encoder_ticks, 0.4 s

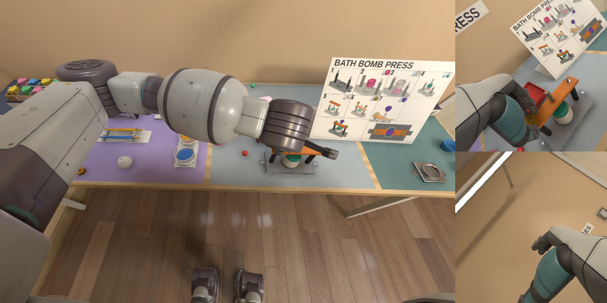R joints 40 51 45 133 73 -62 91, 528 -435 654, 63 78 5, 76 -62 20, 119, tips 21 -14 152, 30 130 154, 6 130 155. L joints 98 20 -90 129 36 -95 87, 508 -139 128, 2 0 -100, -95 30 -2, 22, tips 22 -36 153, 34 -78 155, 8 -80 154. Torso joints 466. Base. Head 4 59. Camera 191 6 591, 52 4 -85, 8 -100 0
2499,2631,2556,3564,2876,1343,3087,119,21,-14,152,30,130,154,6,130,155,3165,2281,1019,3521,2459,970,3044,22,22,-36,153,34,-78,155,8,-80,154,466,0,0,2048,2099,2715

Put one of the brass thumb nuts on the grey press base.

2499,2631,2556,3564,2876,1343,3087,119,21,-14,152,30,130,154,6,130,155,3164,2281,1019,3521,2459,970,3043,36,22,-30,153,34,-87,155,8,-87,154,466,0,0,2048,2099,2715
